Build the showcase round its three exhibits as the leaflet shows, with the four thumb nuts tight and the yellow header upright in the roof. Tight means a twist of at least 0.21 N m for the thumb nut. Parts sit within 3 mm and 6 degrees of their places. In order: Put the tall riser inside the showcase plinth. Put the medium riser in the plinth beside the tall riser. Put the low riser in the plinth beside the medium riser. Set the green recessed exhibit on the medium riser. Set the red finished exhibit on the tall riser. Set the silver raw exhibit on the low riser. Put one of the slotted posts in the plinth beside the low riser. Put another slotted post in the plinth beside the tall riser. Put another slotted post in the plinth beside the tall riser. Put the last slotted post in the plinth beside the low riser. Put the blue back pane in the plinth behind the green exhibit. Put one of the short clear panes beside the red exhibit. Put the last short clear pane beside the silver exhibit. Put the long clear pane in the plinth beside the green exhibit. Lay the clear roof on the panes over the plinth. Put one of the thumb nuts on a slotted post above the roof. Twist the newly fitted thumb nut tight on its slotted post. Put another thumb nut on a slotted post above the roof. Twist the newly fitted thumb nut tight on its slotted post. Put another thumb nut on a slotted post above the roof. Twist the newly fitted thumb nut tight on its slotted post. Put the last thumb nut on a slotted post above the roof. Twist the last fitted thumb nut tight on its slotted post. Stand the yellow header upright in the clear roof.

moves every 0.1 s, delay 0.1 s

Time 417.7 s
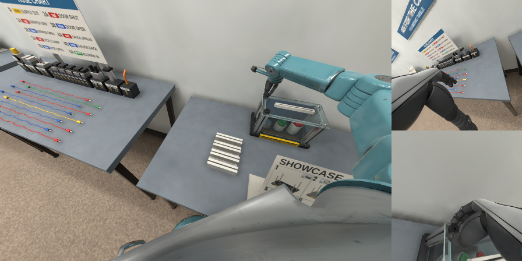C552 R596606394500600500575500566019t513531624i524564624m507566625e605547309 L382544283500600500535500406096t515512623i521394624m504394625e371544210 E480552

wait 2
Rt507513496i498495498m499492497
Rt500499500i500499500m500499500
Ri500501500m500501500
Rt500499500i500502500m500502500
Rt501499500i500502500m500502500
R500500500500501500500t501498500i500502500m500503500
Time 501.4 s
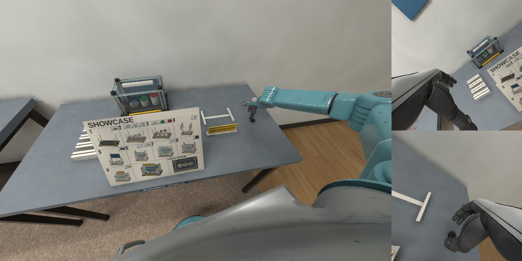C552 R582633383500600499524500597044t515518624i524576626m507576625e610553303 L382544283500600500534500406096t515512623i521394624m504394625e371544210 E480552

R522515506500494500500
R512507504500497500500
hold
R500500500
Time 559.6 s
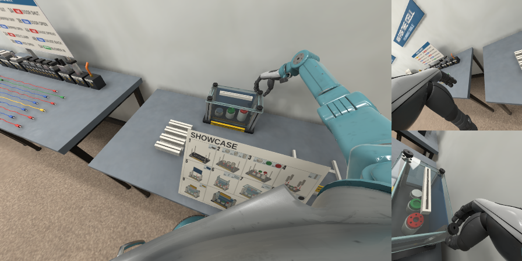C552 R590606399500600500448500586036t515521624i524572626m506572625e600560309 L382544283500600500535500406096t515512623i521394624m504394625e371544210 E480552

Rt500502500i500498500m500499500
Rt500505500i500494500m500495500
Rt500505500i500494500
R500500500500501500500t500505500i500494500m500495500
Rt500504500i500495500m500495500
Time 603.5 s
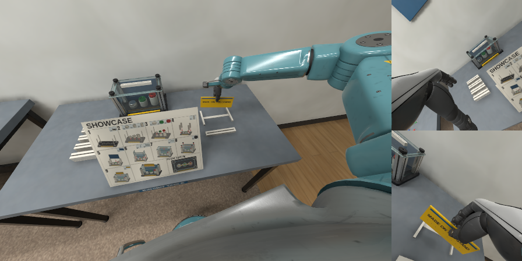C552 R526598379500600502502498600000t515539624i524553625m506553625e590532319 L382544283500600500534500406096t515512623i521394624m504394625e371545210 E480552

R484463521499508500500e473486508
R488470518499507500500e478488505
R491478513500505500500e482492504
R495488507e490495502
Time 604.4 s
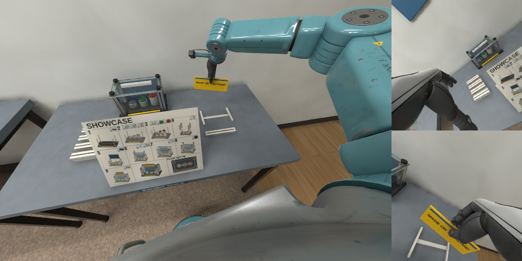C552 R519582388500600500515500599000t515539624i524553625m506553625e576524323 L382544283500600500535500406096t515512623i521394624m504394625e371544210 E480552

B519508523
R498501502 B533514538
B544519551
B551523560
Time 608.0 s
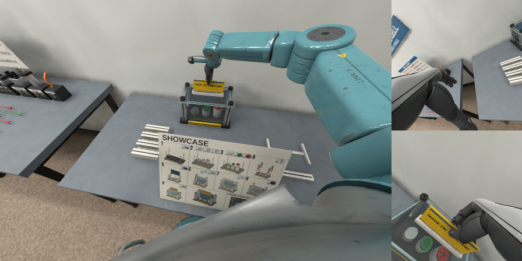C552 R518591399500600501515499599000t515539624i524553625m506553625e568531325 L382544283500600500535500406096t515512623i521394624m504394625e371545210 E480552

R499503498506501499500
R500503499
R500503500500500500500
R500503500
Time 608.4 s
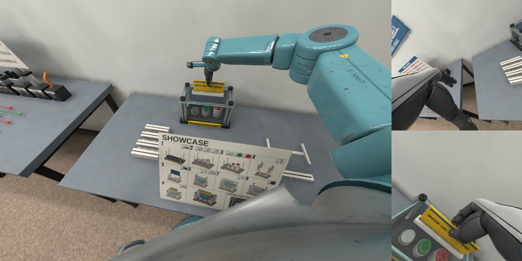C552 R518593399501600507516492598000t515539624i524553625m506553625e569531325 L382544283500600500535500406096t515512623i521394624m504394625e371544210 E480552

R500503500
R500503500
R500502500
hold
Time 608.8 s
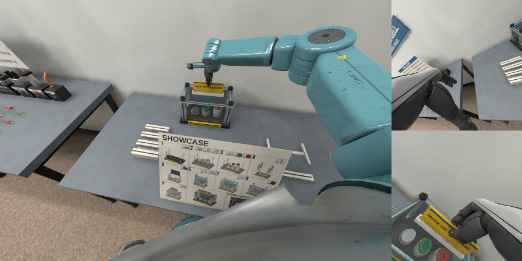C552 R518594399501600507516493598000t515539624i524553625m506553625e569532325 L382544283500600500535500406096t515512623i521394624m504394625e371544210 E480552

hold
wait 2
R501496500
R501492500
R500492500
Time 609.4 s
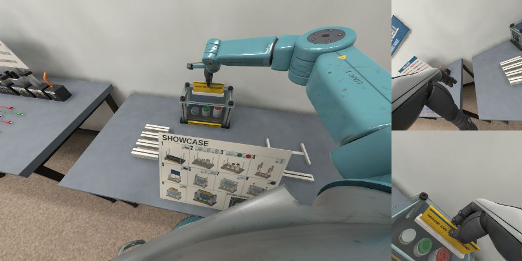C552 R518593399502600507516493598000t515539624i524553625m506553625e569531325 L382544283500600500535500406096t515512623i521394624m504394625e371544210 E480552

hold
hold
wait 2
R500501500
R499503500
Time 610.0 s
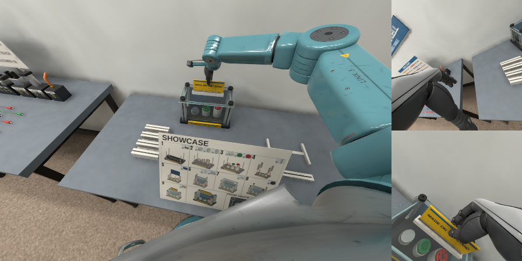C552 R518591399501600507516493598000t515539624i524553625m506553625e569531325 L382544283500600500535500406096t515512623i521394624m504394625e371545210 E480552

R499504500500499500500
R500504500
R500504500
R500504500e500498499
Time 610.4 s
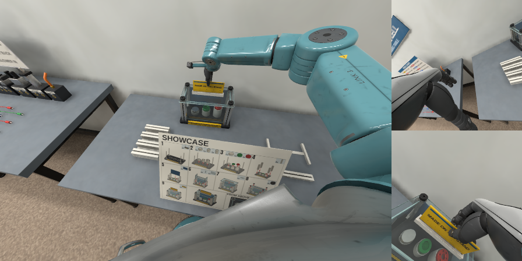C552 R518593399501600507515493599000t515539624i524553625m506553625e569532325 L382544283500600500535500406096t515512623i521394624m504394625e371545210 E480552

hold
hold
hold
hold
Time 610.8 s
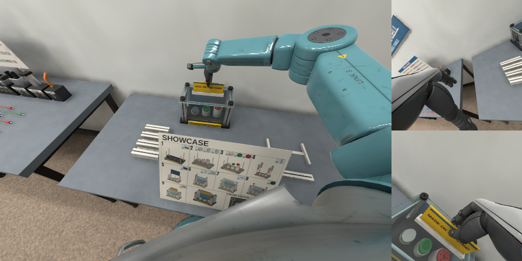C552 R518594399501600507515493599000t515539624i524553625m506553625e569531325 L382544283500600500534500406096t515512623i521394624m504394625e371545210 E480552

Rt501512496m500496498
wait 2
R500503500
R500505500
R500506500
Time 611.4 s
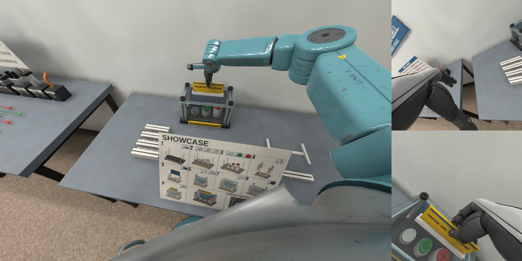C552 R518595399501600507515493599000t515539624i524553625m507553625e569531325 L382544283500600500535500406096t515512623i521394624m504394625e371545210 E480552

R500505500
R500503500
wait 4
Rt501506498i499496499m500498499
Rt501500500i500499500m500499500
Rt500499500i500501500m500501500
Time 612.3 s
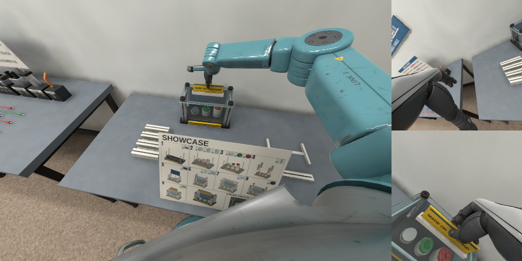C552 R518596399501600507515493599000t515539624i524553626m507553625e568532325 L382544283500600500535500406096t515512623i521394624m504394625e371545210 E480552

Rt500499500i500502500m500502500
Rt500498500i500503500m500503500
Rt500497500i500503500m500503500
Rt500491500i500510500m500509500
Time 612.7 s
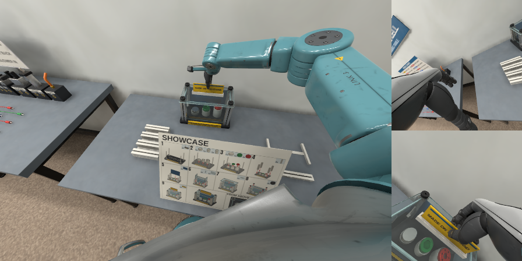C552 R518596399501600507515493599004t515536624i524555626m507555625e568532325 L382544283500600500535500406096t515512623i521394624m504394625e371545210 E480552

Rt500487500i500515500m500514500
Rt500485500i500516499m500516500
Rt500490500
Rt500495500
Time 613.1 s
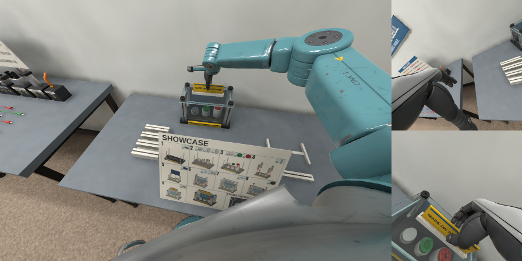C552 R518596399501600507515493599030t515524624i524569626m507569625e568532325 L382544283500600500535500406096t515512623i521394624m504394625e371545210 E480552

Ri500502500
hold
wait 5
R500494500
R500482500
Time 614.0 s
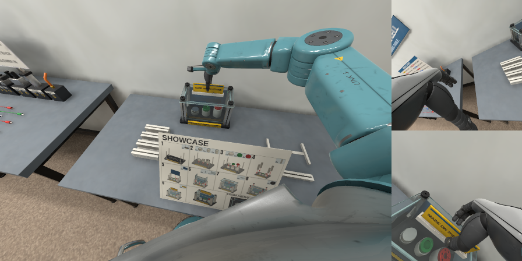C552 R518596399501600507515493599040t515519624i524574625m507574625e569532325 L382544283500600500535500406096t515512623i521394624m504394625e371545210 E480552

R501469495
R504460486499500501500
R507459477497500501500e520475493
R509464469495500500500
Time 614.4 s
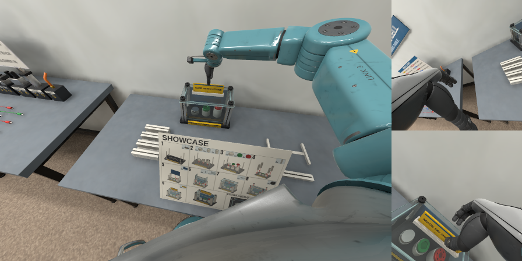C552 R518585396501600507515493599040t515519624i524574625m507574625e572527324 L382544283500600500534500406096t515512623i521394624m504394625e371544210 E480552

R509472468495500500500
R507480473496500500500
R505487483
R502495492498501500500
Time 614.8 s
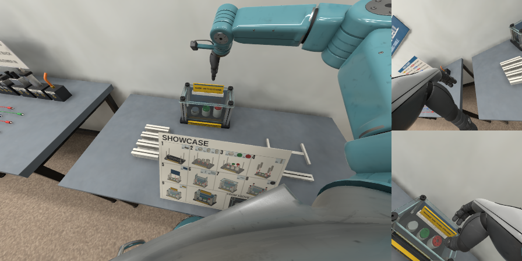C552 R522573384500600502515498599040t515519624i524574625m507574625e581520320 L382544283500600500534500406096t515512623i521394624m504394625e371545210 E480552

R501499498
R500500500499500500500
hold
hold
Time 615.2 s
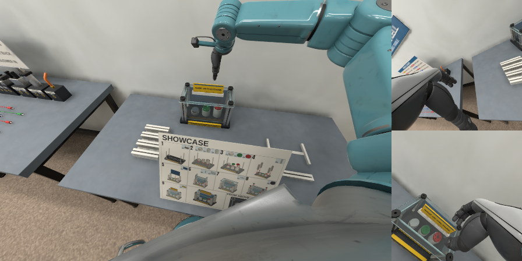C552 R522571382500600500515500599040t515519624i524574625m507574625e582519320 L382544283500600500535500406096t515512623i521394624m504394625e371545210 E480552

hold
hold
hold
hold
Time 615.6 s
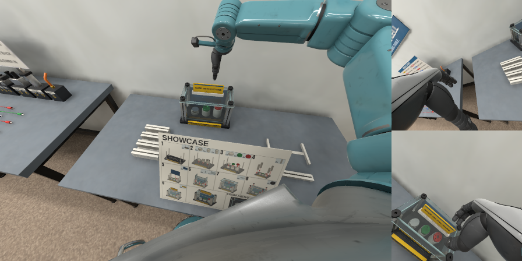C552 R522571382500600500515500599040t515519624i524574625m507574625e582519320 L382544283500600500535500406096t515512623i521394624m504394625e371545210 E480552

hold
hold
hold
hold
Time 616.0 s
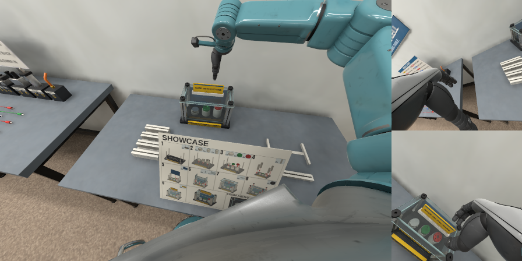C552 R522571382500600500515500599040t515519624i524574625m507574625e582519320 L382544283500600500534500406096t515512623i521394624m504394625e371545210 E480552

done
